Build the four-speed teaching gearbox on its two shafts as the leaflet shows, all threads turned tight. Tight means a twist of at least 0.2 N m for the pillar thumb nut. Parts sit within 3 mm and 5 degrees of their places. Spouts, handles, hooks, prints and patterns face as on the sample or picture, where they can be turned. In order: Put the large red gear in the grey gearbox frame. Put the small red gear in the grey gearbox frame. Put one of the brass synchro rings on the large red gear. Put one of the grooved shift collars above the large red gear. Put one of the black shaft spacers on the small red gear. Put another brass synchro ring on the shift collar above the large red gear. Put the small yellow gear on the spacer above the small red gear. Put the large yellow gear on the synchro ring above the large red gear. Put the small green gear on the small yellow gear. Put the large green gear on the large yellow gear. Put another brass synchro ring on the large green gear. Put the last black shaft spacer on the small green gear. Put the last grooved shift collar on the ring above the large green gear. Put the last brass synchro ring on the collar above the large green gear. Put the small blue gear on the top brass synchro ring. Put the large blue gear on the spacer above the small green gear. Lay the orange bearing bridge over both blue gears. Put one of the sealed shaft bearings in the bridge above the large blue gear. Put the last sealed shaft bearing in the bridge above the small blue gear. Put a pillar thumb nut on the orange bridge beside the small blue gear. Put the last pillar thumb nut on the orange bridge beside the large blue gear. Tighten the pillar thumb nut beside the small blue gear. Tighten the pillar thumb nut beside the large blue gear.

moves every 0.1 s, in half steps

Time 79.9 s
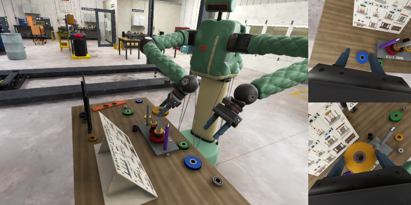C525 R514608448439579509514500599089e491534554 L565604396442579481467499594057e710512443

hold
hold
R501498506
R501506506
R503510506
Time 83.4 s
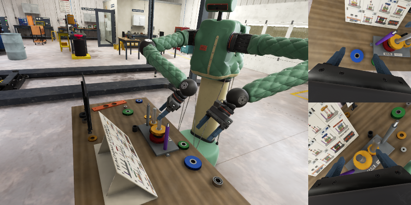C525 R514612449439579508514501599094e491538554 L562613407441579483472499596083e708516442

R481420519500494500500e483456509 L472566585498508500500
R457434539500486500500 L470568587500510500500
R438454558502480500500 L472566585500510500500
R425464567500476500500 L472566587500510500500
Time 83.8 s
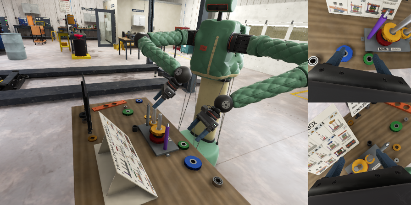C525 R506600455439579502504500600094e481528564 L556626422440579487478500597083e701524440

R420468574500474500500 L476564582500510500500
R420472572500474500500 L478556570498508500500e456544492
R421472572502474500500 L484556557500506500500e452538493
R421472572500474500500 L491554536500504500500e463536495
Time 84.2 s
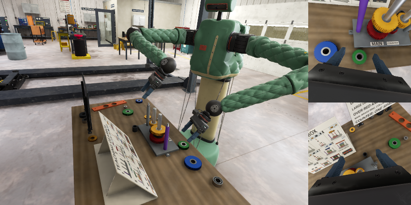C525 R487594472440579489482500598094e465521585 L551641438440579490484500599083e695533439

R422472574500474500500 L497548521e467534497
R418470575500474500500 L499536510
R421472572500474500500e457484605 L499516504
R420472574500474500500e463484606
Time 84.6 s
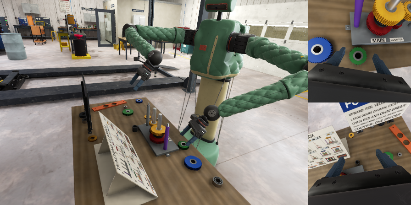C525 R472589485442579479466500594094e453516610 L551648440440579490484500599083e693538439

R420470574500476500500e467486610
R422472574500478500500e475496605
R420472574500482500500e480494602
R420472576500486500500e486492599
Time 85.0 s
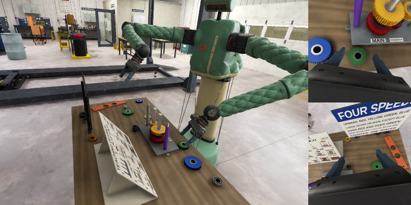C525 R453583503447579469450500586094e447512636 L551648440439579490484500599083e693538439

R420472576500492500500
R420472576
R416470579e498500583
R418472578e501496579
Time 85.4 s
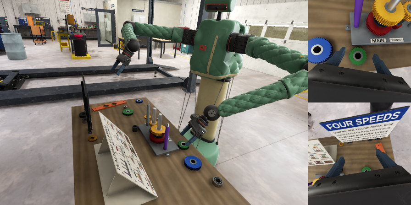C525 R438578517448579467448500585094e446511658 L551648440439579490484500599083e693538439

R418472576e503502576
R424472574e505502566
R431476567
R443480555
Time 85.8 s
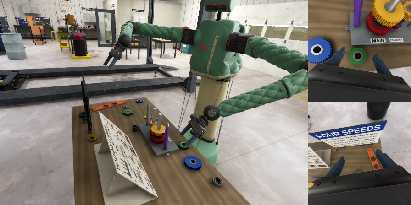C525 R422573532448579467448500585094e448510676 L551648440440579490484500599083e692538439

R456482543
R472486528
R488492514
hold
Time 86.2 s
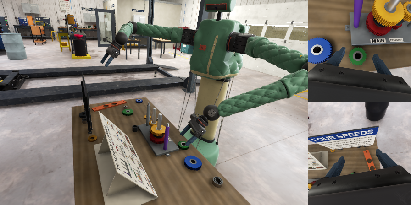C525 R415571539448579467448500585094e449511683 L551648440440579490484500599083e692538439

R502496502
L502498502
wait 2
L502498502
R504496499 L504498499
hold
